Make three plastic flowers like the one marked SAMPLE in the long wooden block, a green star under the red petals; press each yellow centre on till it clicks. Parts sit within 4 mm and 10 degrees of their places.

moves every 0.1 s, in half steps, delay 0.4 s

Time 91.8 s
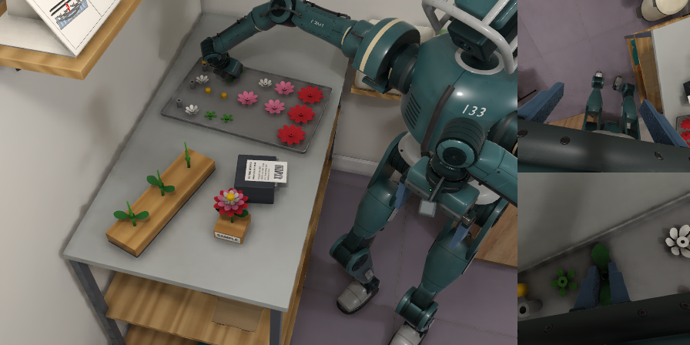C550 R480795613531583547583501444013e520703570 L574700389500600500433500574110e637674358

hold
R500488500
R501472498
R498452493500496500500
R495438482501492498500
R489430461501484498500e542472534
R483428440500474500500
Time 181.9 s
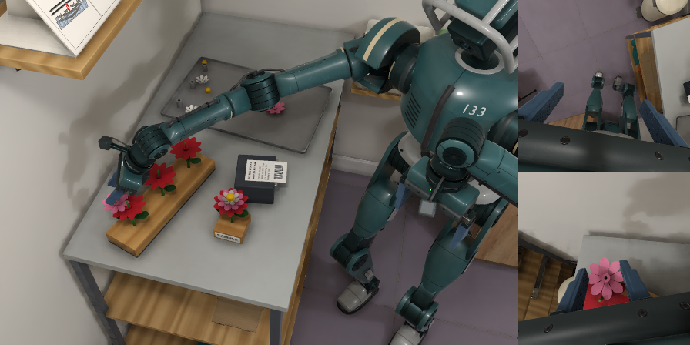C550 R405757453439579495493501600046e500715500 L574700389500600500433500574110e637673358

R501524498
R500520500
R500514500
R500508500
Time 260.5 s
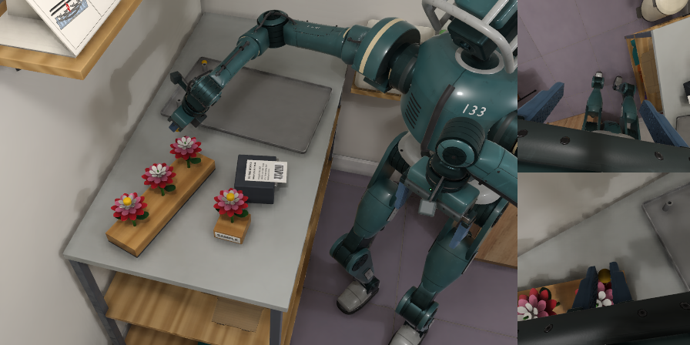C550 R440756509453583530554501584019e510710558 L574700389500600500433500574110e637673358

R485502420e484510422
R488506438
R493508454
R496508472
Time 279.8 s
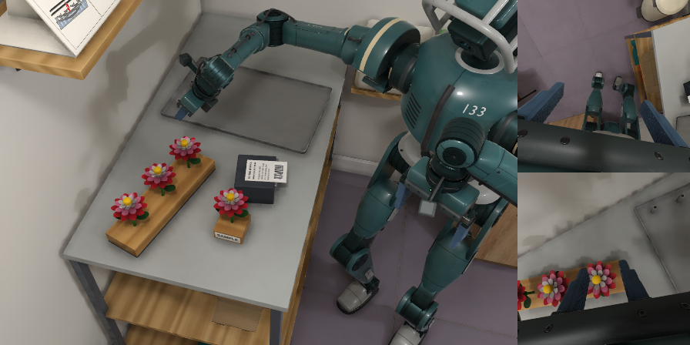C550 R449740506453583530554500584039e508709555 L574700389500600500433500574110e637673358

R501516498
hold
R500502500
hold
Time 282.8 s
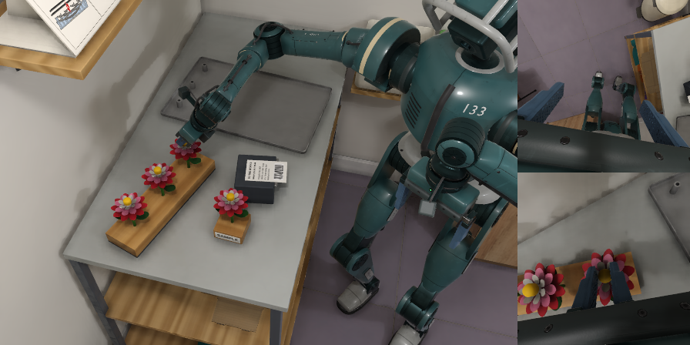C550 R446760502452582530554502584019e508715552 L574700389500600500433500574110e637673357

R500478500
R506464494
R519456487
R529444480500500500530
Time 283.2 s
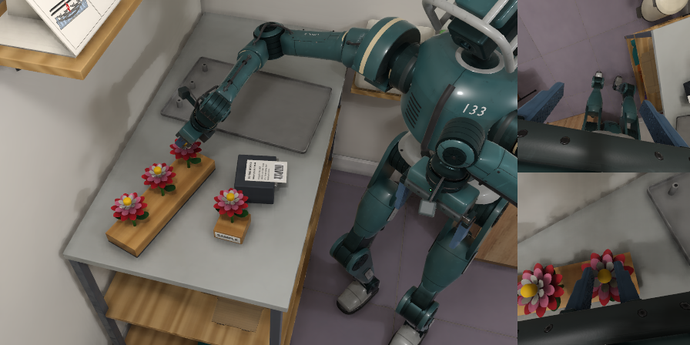C550 R446760502452582530554500584030e508715552 L574700389500600500433500574110e637673357

R534434479
R524430484
R511432493
R506444495
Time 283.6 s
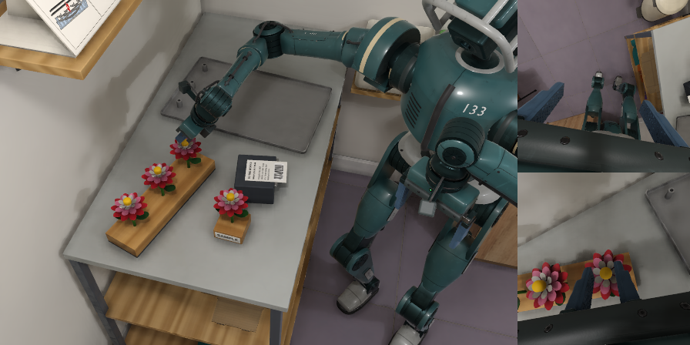C550 R448753501452582530554500584030e507714552 L574700389500600500433500574110e637673357

R511462493
R513480491
R511494493
R506502495
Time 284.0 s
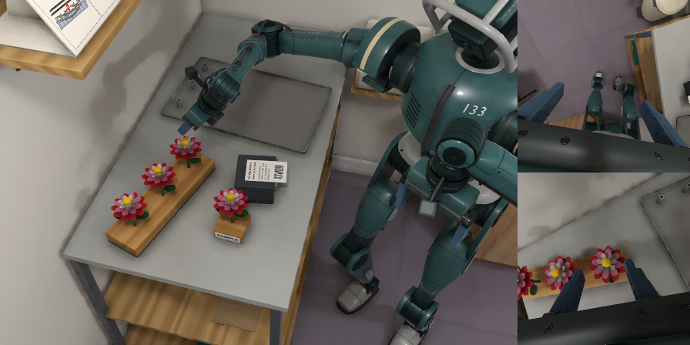C550 R453738497452582530554500584060e506712549 L574700389500600500433500574110e637673357

R503504497
hold
hold
hold
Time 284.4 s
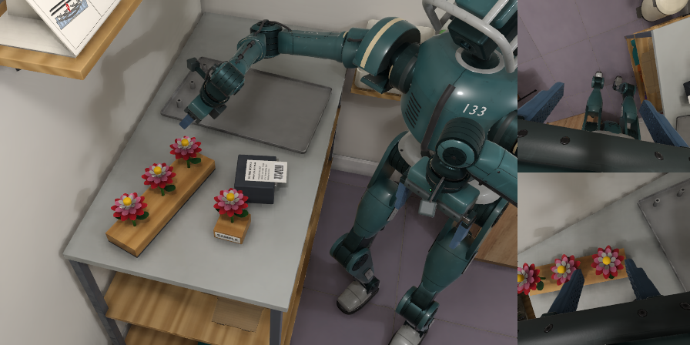C550 R455733496452582530554500584060e505711548 L574700389500600500433500574110e637673357

hold
hold
hold
hold
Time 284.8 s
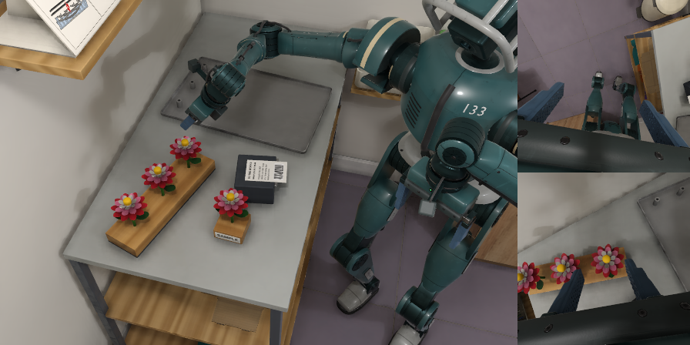C550 R456733496452582531554500584060e505711547 L574700389500600500433500574110e637673357

hold
hold
hold
hold
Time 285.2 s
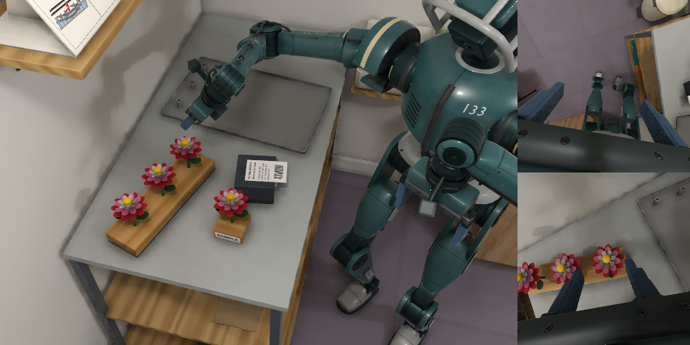C550 R456734496452582530554500584060e505711547 L574700389500600500433500574110e637673357

hold
hold
hold
hold
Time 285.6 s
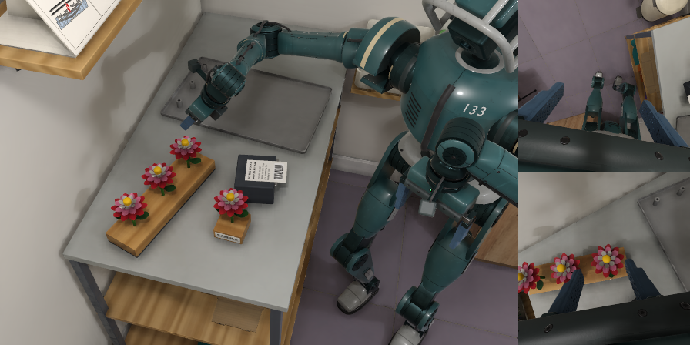C550 R456734496452582530554500584060e505711547 L574700389500600500433500574110e637673357

done
